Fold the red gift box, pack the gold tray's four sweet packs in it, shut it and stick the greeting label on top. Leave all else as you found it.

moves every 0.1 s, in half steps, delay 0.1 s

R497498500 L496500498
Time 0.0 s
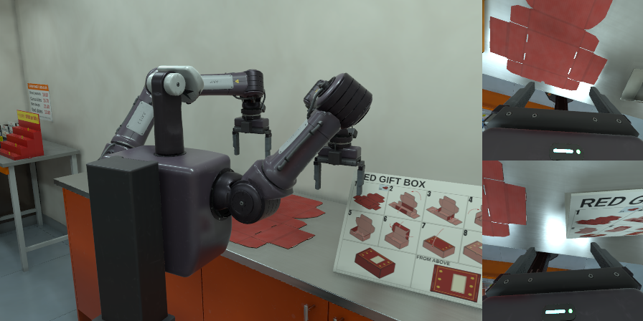C514 R566601560500600500586500449110e550528485 L506590631500600500586500449110e438526592

R496494498 L496496498
R496486498e501486504 L496486498e506490501
R497472500e502472506 L496472498e504474502
R497460500e502460506 L496460498e506464501
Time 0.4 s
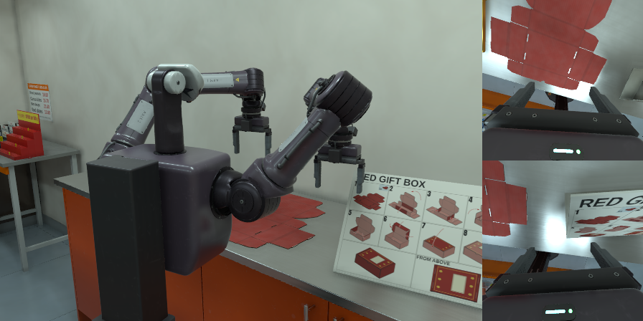C514 R566599560500600500586500449110e550527485 L506588631500600500586500449110e438525592

R496450498e498454507 L494450499e509460495
R496444498e495452507 L497444500e512458490
R496450498e498454507 L497452500e509460495
R497458500e502458506 L496458498e507462502
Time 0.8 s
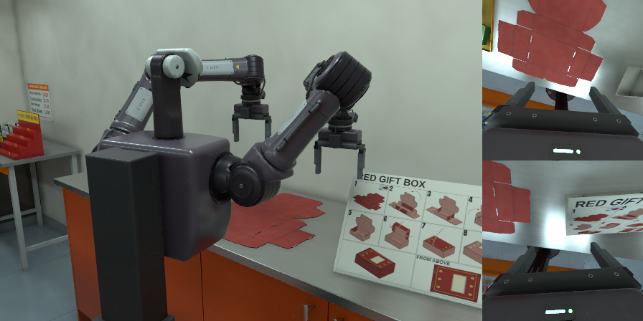C514 R566588560500600500586500449110e550517485 L506577631500600500586500449110e438515591

R497456500e502458506 L496458498e506462501
R497456500e501458507 L497456500e507462499
R496458498e499458506 L496458498e506462501
R496456498e499458506 L496458498e506462501
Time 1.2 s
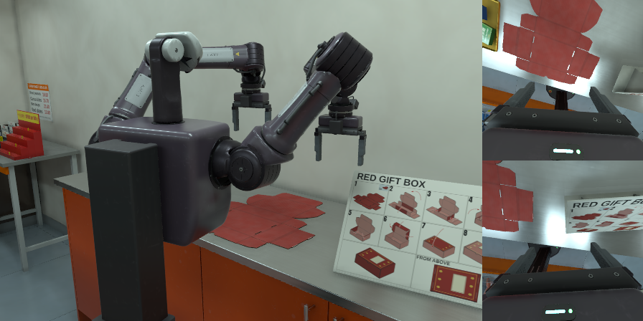C514 R566579560500600500586500449110e550508486 L506568631500600500586500449110e439506591

R496456498e501458507 L496458498e506462501
R497458500e502458506 L496458498e506462501
R497458500e502458506 L496458498e506462501
R497460500e502460506 L496462498e504462505
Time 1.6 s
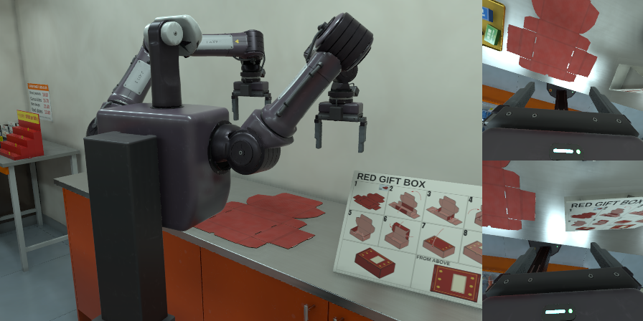C514 R566569560500600500586500449110e550498485 L506559631500600500586500449110e438497591

R496472498e507464505 L496474498e500466510
R496486498e507480505 L494488499e502482509
hold
hold
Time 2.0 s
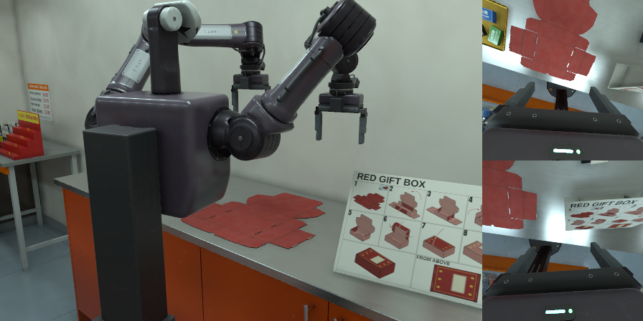C514 R566565560500600500586500449110e551491485 L506554631500600500586500449110e438489592

hold
hold
hold
L496498498 B500505497
B501516490
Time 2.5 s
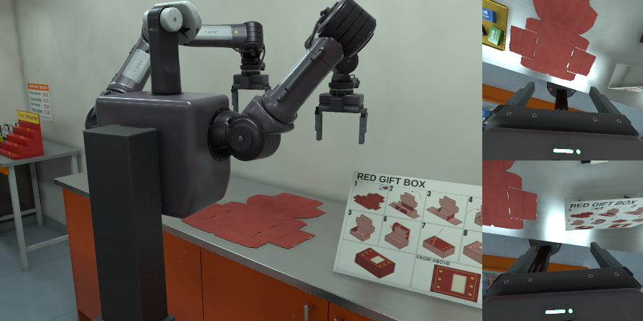C514 R566565560500600500586500449110e551491485 L506554631499600500586500449110e438489592

B502529480
B503541472
B504551467
B505557463
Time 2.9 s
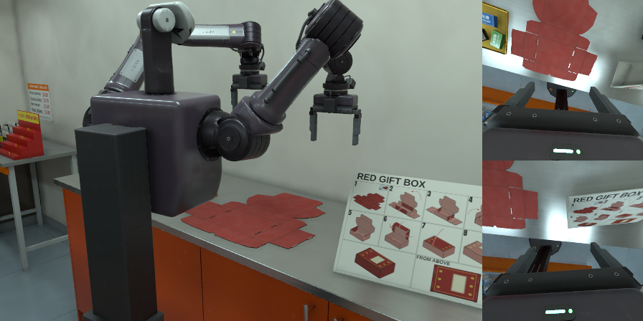C514 R560565560500600500583501444110e539491487 L504554633499600500583501444110e432489600

B506559461
B506557462
B505551466
B503541472
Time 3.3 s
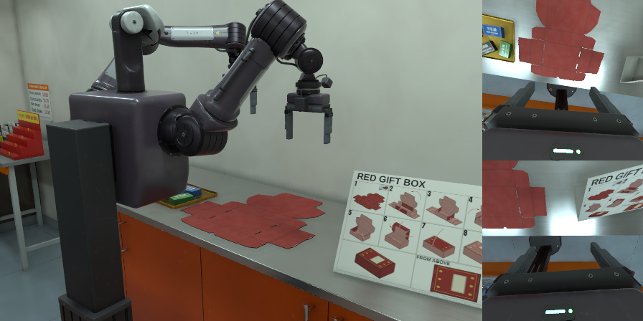C514 R543564563500600500576500435110e516491491 L496554643500600500576500435110e423490616

B502530480
B501517489
hold
hold
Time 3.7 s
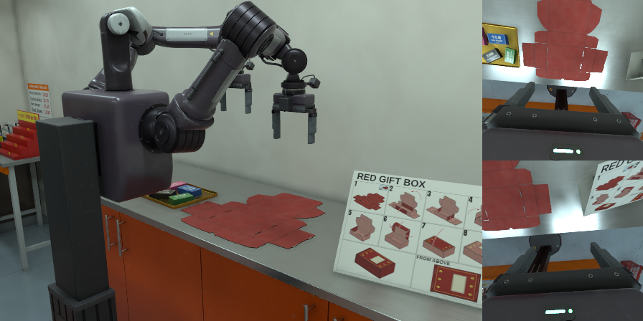C514 R534564565500600500571500430110e503492495 L492554648500600500572500430110e418490625

hold
hold
hold
hold
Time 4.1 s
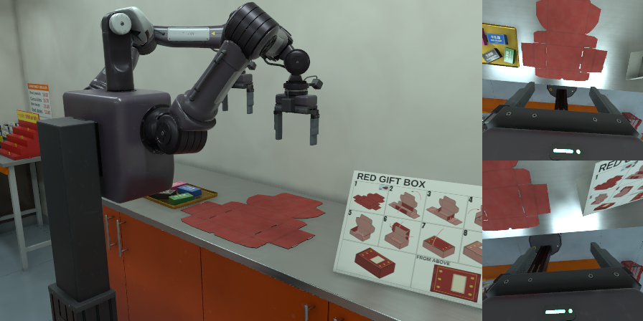C514 R536565563500600500571500430110e503492495 L494554646499600500572501430110e418490625

hold
hold
hold
R496528492522506504460e510536445 L494524508500500500460
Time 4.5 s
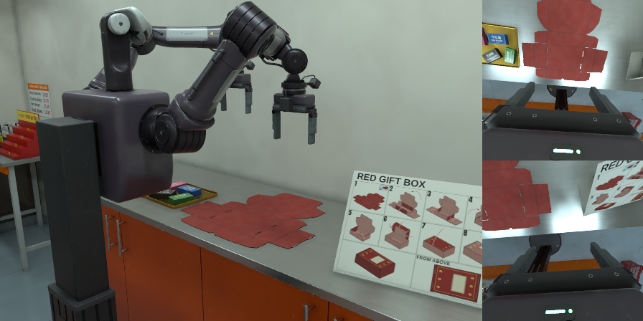C514 R535564565500600500572500430110e503491495 L493554647500600500572500430110e418489625

R489556491544512506460e513580386 L487550520500500500460
R483564492551514509460e517620374 L484558521500500500460
R483552502543514513500e525628406 L483556522501500498460
R487542513535514517460e524614443 L484556523501500498460
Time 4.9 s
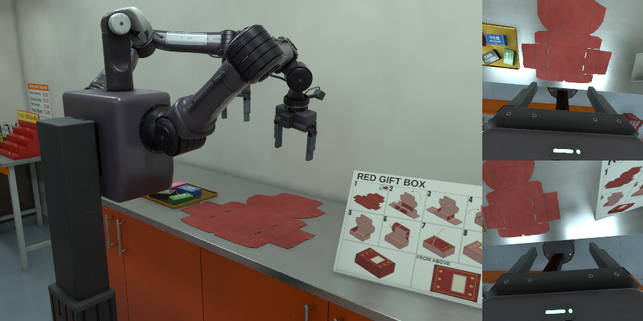C514 R534574563496597526566522428098e505508475 L492563650499600500572501430093e416492632

R490538520531512519467e506584459 L485558529498500499471
R492538524528512522500 L484562531
R493538525530514526500 L482564529
R494544531532514530500 L482568526
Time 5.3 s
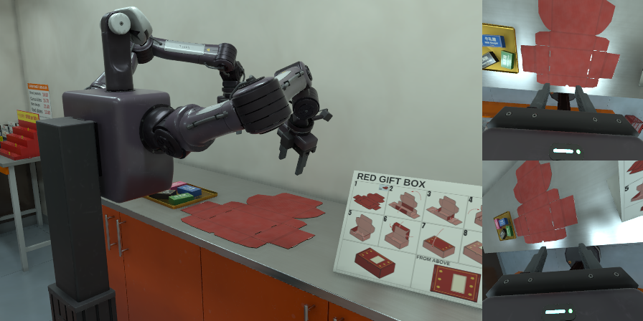C514 R532584567486586550554549431056e507528464 L489576656500600500572500430050e413497642

R495562549538514542500 L481578528e501546544
R500578571539510554500 L480586532e502556547
R508584585529500548500 L481590538e502562547
R508586590511490534500 L482590539e501560541
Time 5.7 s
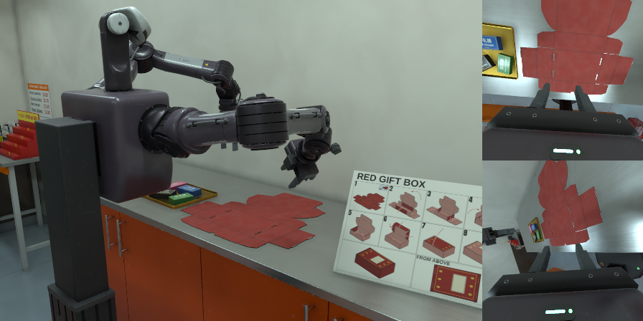C514 R532596578469562572527579445050e510538464 L485593662500600500572500430050e412506651

R504580589493482515500e578630614 L482584536e499560537
R498574584480474500500e572600642 L479580534e501556531
R495574585468466480500e565560674 L476580534e503556525
R494584586454464464500e552524700 L476586534e506564522
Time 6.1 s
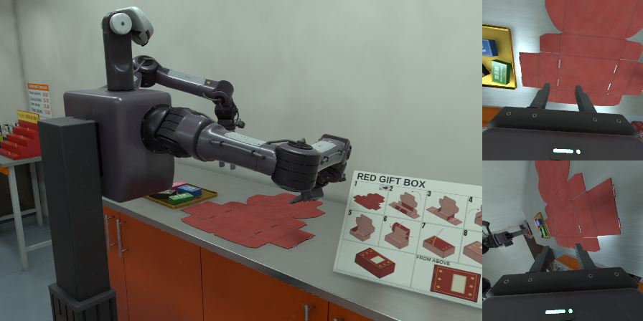C514 R535615597451557566522581446050e527563487 L483612670500600499571500430050e411519660

R495586585445466450500e534478704 L477588536e503570522
R497584579442472437500e509444700 L479588537e505572516
R502578570446480430500e482434686 L480584535
R502574560451490429500e454446680 L479580530e507560508
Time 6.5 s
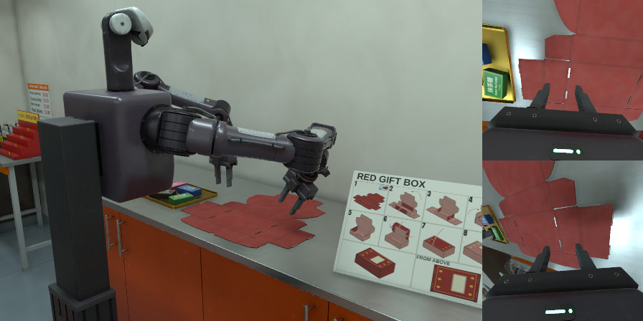C514 R534634616464590526559543432050e534561529 L479632678500600499572500430050e410533665

R504552544467496444500e446470641 L484558521503500500500e504556505
R502522520487498472500 L491526508e507532501
hold
hold
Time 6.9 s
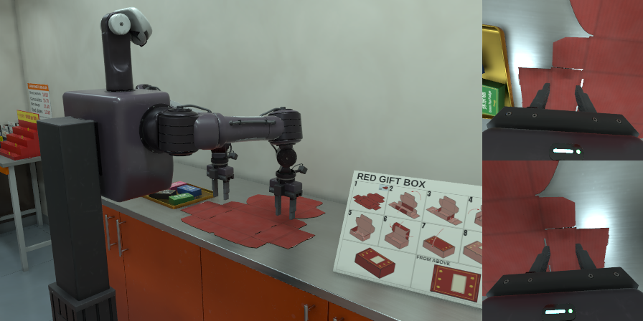C514 R534644627500600500572500431050e526553556 L475645684500600500572500430050e410543667

hold
L498498499
hold
R493498499 L493498502
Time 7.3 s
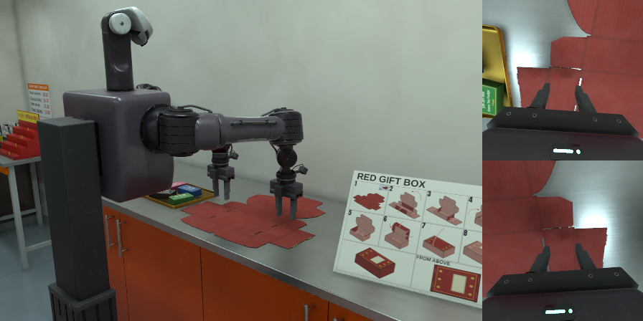C514 R535645626500600500572500430050e526553556 L476645683500600500571501430050e410543667

R494498498
hold
L498498496
hold
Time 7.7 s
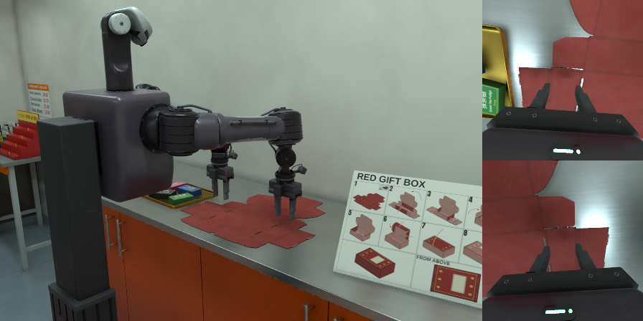C514 R534645626500600500572500430050e526553556 L475645684500600500572500430050e409542667

R497504498 L500504497
R498532499e489508517 L500532497
R501558498e485516526 L501558498
R501554498 L501556498
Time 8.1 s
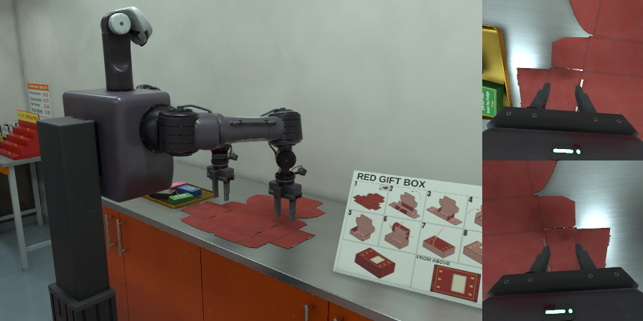C514 R534648626500600500572500430050e526554556 L476647684500600500572500430050e410544667

R498536499 L500536500
R498516496 L498516496
R496508492 L495508494
R492508481 L492508481
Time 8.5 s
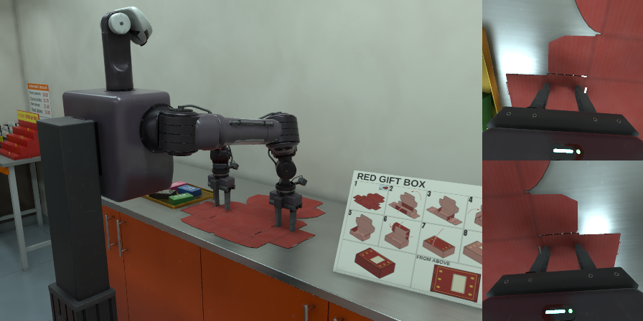C514 R535655626500600500572500430050e524556559 L476655684500600501572500430050e413549666

R487508467 L487508467
R484508455 L483508456
R486508453 L481508452
R484508452 L481508452
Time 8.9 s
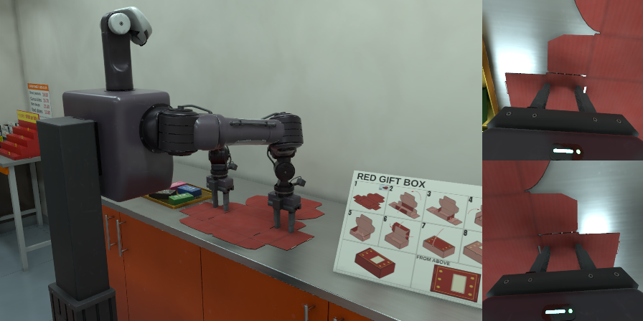C514 R533655622501600501572500431050e527556554 L475655680501600501572500430050e410549667

R486508456 L485508458
R491508473499502502500 L489508471
R499504489 L494504488
R515480507502500504500 L505478514496500499500e507486498
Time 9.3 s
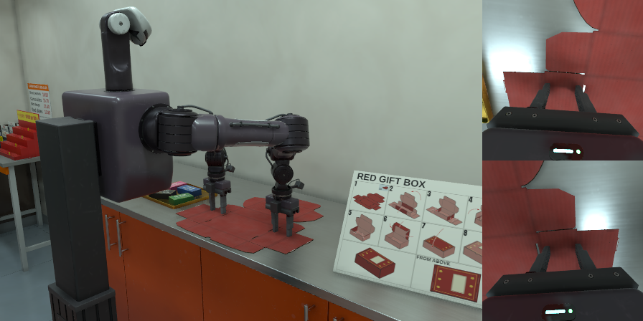C514 R531655615501600501572500430050e530556547 L473655673501600501572500430049e408549668

R536452523505500506500 L519452538495500496500
R557444537508500509500 L533444561493500492500
R563458539508500509500 L534458564492500491500
R542478525506500505500 L522478543495500494500
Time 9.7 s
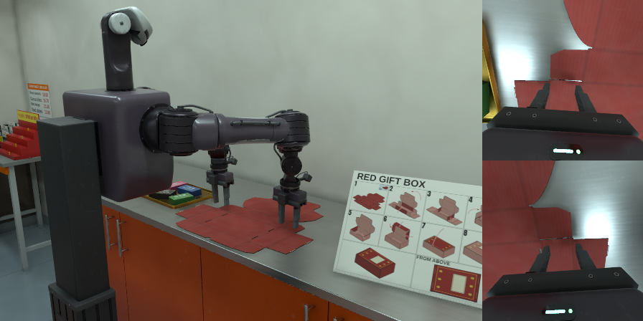C514 R539648620496600504571505430050e530553548 L477648680503600497572495430050e409545667

L506492515
R497496498
hold
R497498498500500500500
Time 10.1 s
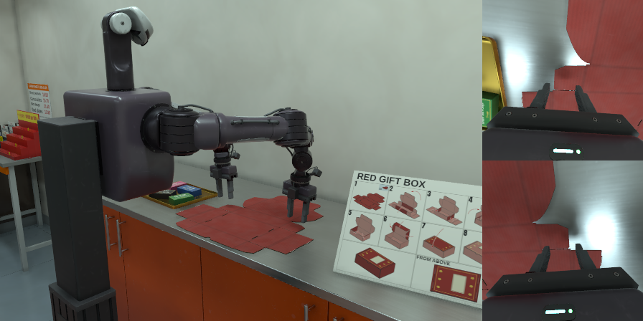C514 R544645623494600506571509431050e529552551 L480645686506600494572492431050e410545667

hold
hold
L500500497
hold
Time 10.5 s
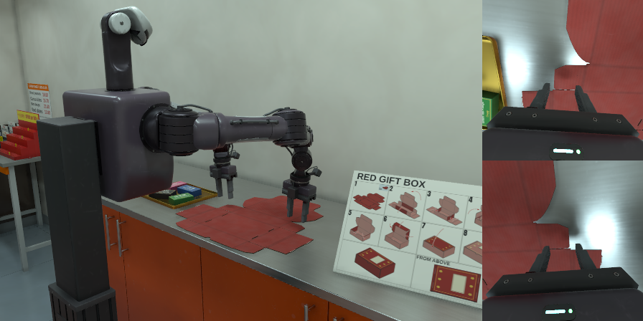C514 R544645623494600506571509431050e529552551 L480645686506600494572492431050e410545667

hold
hold
hold
R496528505 L498530499
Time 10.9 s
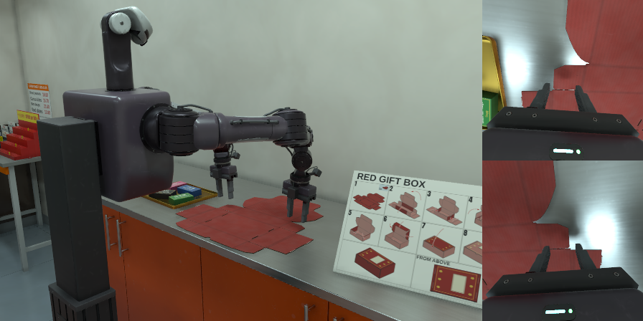C514 R544645623494600506571509431050e529552551 L480645686506600495572492431050e410545667

R496556512500498500500 L500558500
R495554509 L500556500
R498532503 L500532500500498500500
R497512498 L498512496
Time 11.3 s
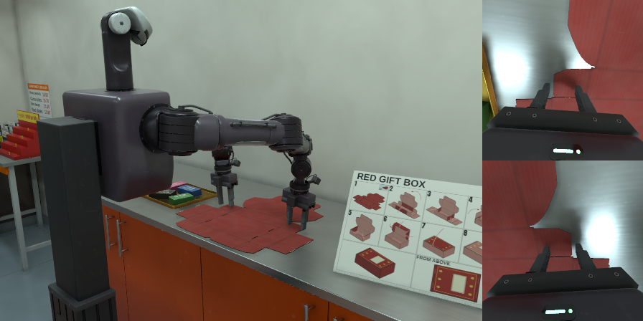C514 R544654625493600506572509431050e526557555 L481654686506600494572492431050e413551665

R495504496 L498504493
R489504501 L504504488498500499500
R484504508 L511504483
R483502509e490500520 L512502481
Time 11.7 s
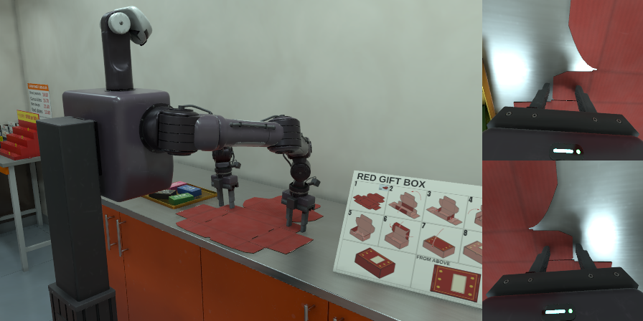C514 R544655626495600506572508431051e526558556 L481655686506600495572493431051e414552665

R486500505 L507500485e514498495
R489490504504500505500 L503492490495500496500e504494498
R489478504505500506500 L504480488494500495500
R487464507509500507500 L507464488492500491500
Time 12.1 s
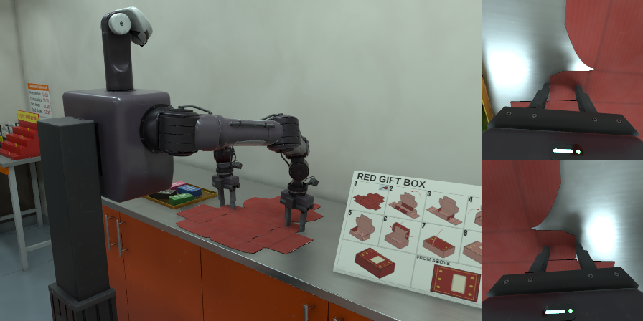C514 R543655627494600505572508431052e525557557 L482655685505600495572492431051e415551664

R480456510511500511500 L512454481490502487500
R470450519515498517500 L522448472484502482500
R461448531521498522500 L532450462479500478500
R450458542524498524500 L542460452476502476500
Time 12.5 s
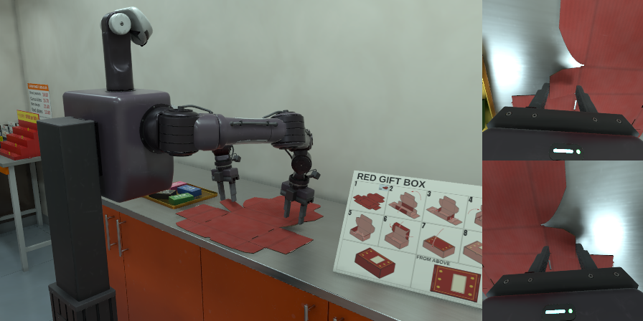C514 R542647628488599512571517431053e528554552 L483647684512599489571483432053e409547667

R441474550526498528500 L553474442472502474507
R438500553527498531500 L558498439471502472500
R442528549525498530500 L554526441471502472500
R450552542522498530500 L546552450470502474500
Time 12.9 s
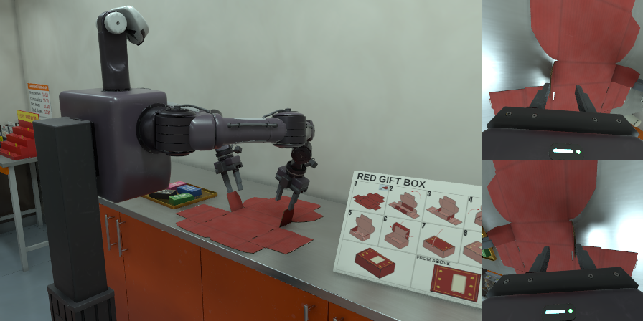C514 R533635636473592528566539436049e530554549 L492635676529592475567462436049e406547668

R460568532521498529500 L534570463473502476500e490564500
R471546534525500527500e496548489 L531550473475500473500e484554501
R477518517524502521500 L518518476480498474500
R477514500519500515500 L501512476485500481500
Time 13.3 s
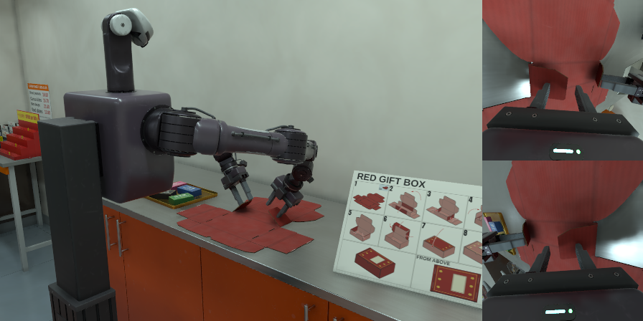C514 R525646646455579541557561445050e528565548 L502646668543580457558440445050e404558668

R482512496513500510500 L498512483490500487500
R493510499 L501510493
R499508502503500502500 L503508500
hold
